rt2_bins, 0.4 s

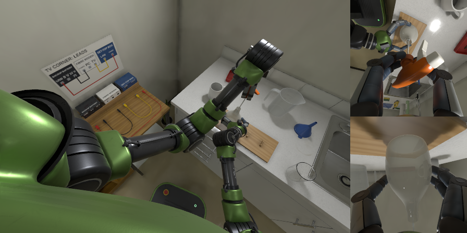R 601 -122 79, 86 13 -50, -15 99 0, 80, tips 0 -48 145, 12 50 147, -12 48 147. L 607 -113 278, -1 -15 -99, 100 -4 0, 17, tips 0 17 144, 12 -14 145, -12 -20 146. Base. Camera 97 24 773, 48 19 -85, 37 -93 0

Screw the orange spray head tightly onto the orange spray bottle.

0 128 128 128 128 128 128 124 128 128 128 128 128 128 128 128 128 126 128 109 130 129 197 250 128 128 128 128 128 128 128 128 128 128 128 128
